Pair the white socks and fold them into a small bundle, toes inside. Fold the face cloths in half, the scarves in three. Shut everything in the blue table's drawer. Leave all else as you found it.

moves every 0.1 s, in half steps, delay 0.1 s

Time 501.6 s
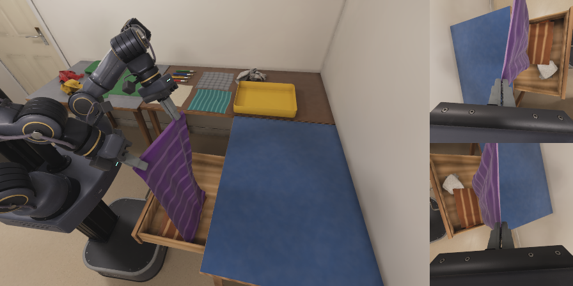C546 R449603332553584514582454466002e347534299 L467598375541588477418547533001e421564461

R520482497497502496500 L524482497498502498500
R520484499499502496500 L524484497497504496500
R520486497499502496500 L524486497
R522486497497504496500 L526490496499502496500
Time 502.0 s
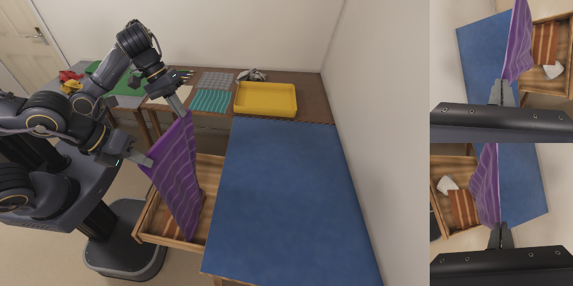C546 R454600331555583512580452465002e349533301 L472595374542587475420549534001e422564460

R524490497 L527492494499502496500
R526492498498502498500 L528494496497502496500
R526494498497502496500e520494523 L528496496e515516494
R526494498497502496500 L528498498498502498500
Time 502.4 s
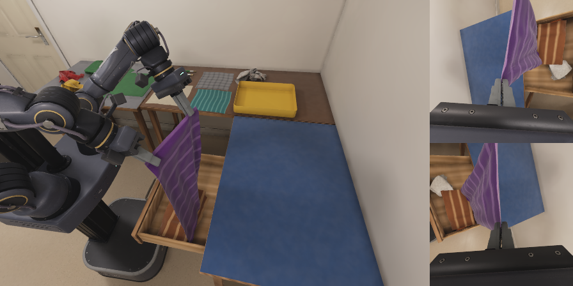C546 R460599331556582510579450464002e353532304 L479594373544586473421551535001e425566458

R524496499497502496500 L526498498497502496500
R524498497 L524500499497502496500
R522502499498502498500 L522502499498502498500
R518506497 L518506499
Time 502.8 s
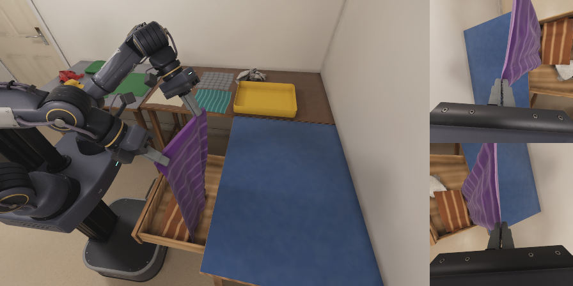C546 R465599330558581508578448464002e357532308 L484595373544585471423552535001e427568457

R514510498 L516510498
R510510499 L510512499
R504512499 L504512499
R500512500 L500512500
